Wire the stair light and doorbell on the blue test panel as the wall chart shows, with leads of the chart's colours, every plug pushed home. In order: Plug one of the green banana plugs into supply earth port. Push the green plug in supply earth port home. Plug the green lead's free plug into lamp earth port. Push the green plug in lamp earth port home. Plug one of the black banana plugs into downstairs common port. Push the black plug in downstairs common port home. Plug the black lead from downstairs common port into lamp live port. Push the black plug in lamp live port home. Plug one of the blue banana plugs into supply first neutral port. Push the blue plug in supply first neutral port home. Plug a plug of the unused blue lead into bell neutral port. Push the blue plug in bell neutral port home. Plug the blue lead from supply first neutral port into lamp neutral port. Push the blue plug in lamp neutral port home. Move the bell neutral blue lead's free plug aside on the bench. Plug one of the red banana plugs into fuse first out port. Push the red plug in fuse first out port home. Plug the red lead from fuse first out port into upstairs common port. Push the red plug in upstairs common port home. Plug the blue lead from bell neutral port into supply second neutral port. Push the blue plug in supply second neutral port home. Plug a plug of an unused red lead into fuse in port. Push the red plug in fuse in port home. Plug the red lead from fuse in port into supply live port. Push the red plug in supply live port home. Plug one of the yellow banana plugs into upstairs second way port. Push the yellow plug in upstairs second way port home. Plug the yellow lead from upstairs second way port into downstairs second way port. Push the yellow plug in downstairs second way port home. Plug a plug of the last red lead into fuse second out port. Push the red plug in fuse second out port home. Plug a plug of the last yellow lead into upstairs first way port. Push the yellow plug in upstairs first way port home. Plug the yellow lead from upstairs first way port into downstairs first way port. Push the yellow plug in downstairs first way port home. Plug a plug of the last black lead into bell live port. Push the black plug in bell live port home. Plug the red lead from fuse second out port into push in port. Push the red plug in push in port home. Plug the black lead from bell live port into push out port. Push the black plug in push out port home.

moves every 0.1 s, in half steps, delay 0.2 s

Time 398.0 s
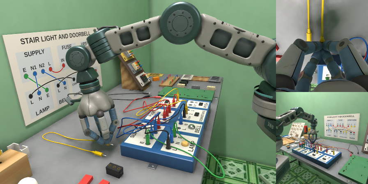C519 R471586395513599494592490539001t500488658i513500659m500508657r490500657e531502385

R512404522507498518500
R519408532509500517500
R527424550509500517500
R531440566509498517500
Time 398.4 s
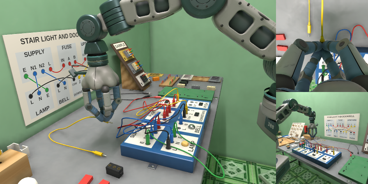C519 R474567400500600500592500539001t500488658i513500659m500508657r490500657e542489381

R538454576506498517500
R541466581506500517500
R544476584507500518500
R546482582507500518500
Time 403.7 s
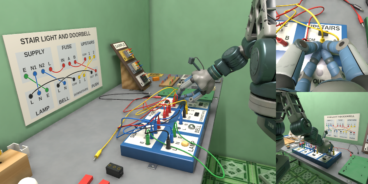C519 R545584461429565525567554551001t500488658i514500659m500508657r490500658e598480417

R501502501
R503504500t500523485i465500476m500470478r531500478
R503506500t500534474i452500457m500457460r544500460
R500508500t500537470i448500450m500454453r547500453
R500510500i448500449
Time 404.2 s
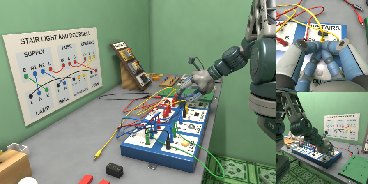C519 R545584461428565525567554551000t500489658i514500659m500507657r490500657e599481418

R501508501i448500450m500456455
Rt500527480i457500464m500465469r537500468
Rt500508493i481500486m500489490r514500489
Rt500494499i501500497m500509500r495500499
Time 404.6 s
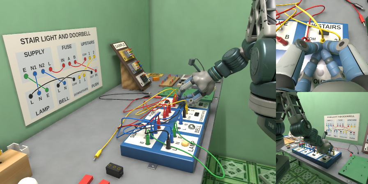C519 R545585461428565525567554551000t500490657i514500659m500506656r491500657e599481419

Rt500493500i504500498m500511501r493500500
Rt500493501
R499500501500500497500t500492502i508500501m500509502r492500501
R497498500495500485500t500495501i505500501m500506501
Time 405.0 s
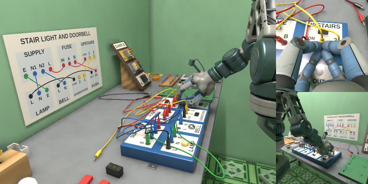C519 R545585461429565525567554551013t500483657i516500657m500516657r485500657e599481419

R494496500489500471500t500496500i505500500m500506500r494500500
R490494502488500463500
R489494506486500462500
R486492506486500462500
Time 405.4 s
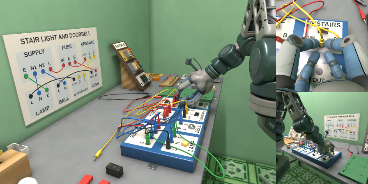C519 R544585461438576522574546549024t500478658i522500657m500521657r479500657e591475412

R483492506486500462500
R480492506486498462500i503500501
R482492507486498462500t500499501i504500502
R485494507486500462500i505500502
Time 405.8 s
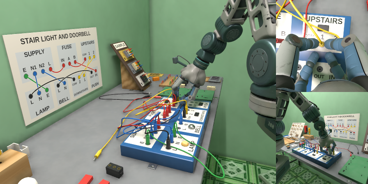C519 R543584462461591514584529545026t500478657i520500656m500523657r477500657e581472407

R486496506488500463500t500502500i501500501m500497500r503500500
R487498505488500463500t500508496i490500495m500488495r512500495
R492500503488498463500t500503499i498500500m500497500r503500500
R496502502492500476500t500509496i488500494m500488494r512500494
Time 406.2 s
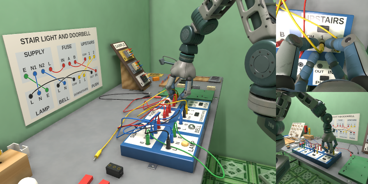C519 R540583463486599505590510543025t500478658i522500657m500522657r478500657e572474409

Rt500497501i505500502m500504502r496500502
Rt500506497i491500496m500490495r510500495
Rt500514492i478500487m500478487r523500486
Rt500527482i462500470m500462469r539500469
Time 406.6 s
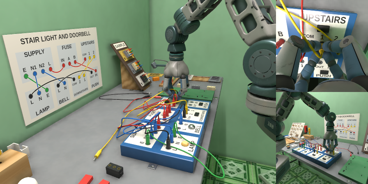C519 R540583463500600500590500543013t500483655i515500654m500515655r485500655e568476411

Rt500528480i460500465m500461465r540500464
R500498500
Ri461500465
hold
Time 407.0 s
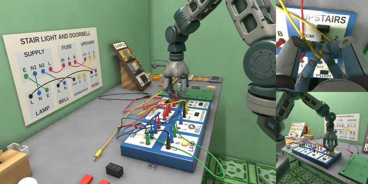C519 R540583463500600500590500543004t500487653i512500653m500510653r489500653e568476411

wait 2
R500504500
R500510500
R500516500
R500520500
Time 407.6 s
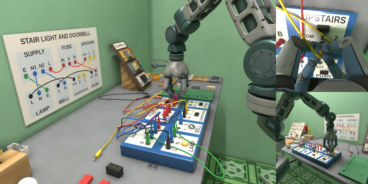C519 R540584463500600501590500543004t500487653i512500653m500510653r489500653e568476412

R500524500
R500524500
hold
R499520499
